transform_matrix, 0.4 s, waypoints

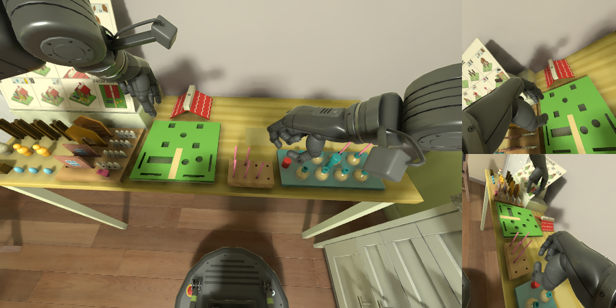R 375 -105 947, 5 18 -98, 68 72 17, 5, tips 18 32 107, 18 62 108, 6 43 74, -10 40 66, -22 39 59. L 479 196 983, 0 0 -100, -98 -21 0, 32, tips 15 -23 124, 24 -70 125, 7 -70 125, -10 -40 66, -21 -39 59. Base. Camera 164 2 1238, 57 2 -82, 2 -100 0
right matrix: -0.733 0.679 0.045 0.375 0.674 0.715 0.184 -0.105 0.093 0.165 -0.982 0.947; gripper: 0.005; thumb: 0.018 0.032 0.107; index: 0.018 0.062 0.108; middle: 0.006 0.043 0.074; ring: -0.010 0.040 0.066; little: -0.022 0.039 0.059
left matrix: 0.211 -0.977 -0.001 0.479 -0.977 -0.211 -0.001 0.196 0.000 0.001 -1.000 0.983; gripper: 0.032; thumb: 0.015 -0.023 0.124; index: 0.024 -0.070 0.125; middle: 0.007 -0.070 0.125; ring: -0.010 -0.040 0.066; little: -0.021 -0.039 0.059
base: 0.000 0.000 0.000

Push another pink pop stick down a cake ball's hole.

right matrix: -0.705 0.708 0.043 0.361 0.700 0.685 0.203 -0.066 0.114 0.173 -0.978 0.925; gripper: 0.006; thumb: 0.018 0.031 0.106; index: 0.019 0.061 0.108; little: -0.022 0.039 0.060
left matrix: 0.211 -0.977 -0.001 0.479 -0.977 -0.211 -0.002 0.196 0.002 0.002 -1.000 0.983; thumb: 0.015 -0.024 0.124; index: 0.024 -0.071 0.125; ring: -0.010 -0.041 0.065
